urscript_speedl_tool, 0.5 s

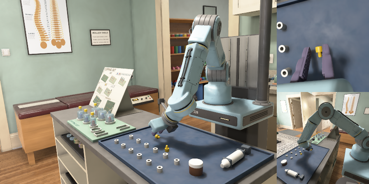R 69 334 878, -39 73 56, 82 0 57, 24. Base. Camera 373, -1 18 98, 100 6 0

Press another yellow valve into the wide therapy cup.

speedl(in_tool([0.027, 0.000, -0.025, 0.00, -0.92, 0.00]), a=5)
rq_move(170)
set_base([0.000, 0.000, 0.000])
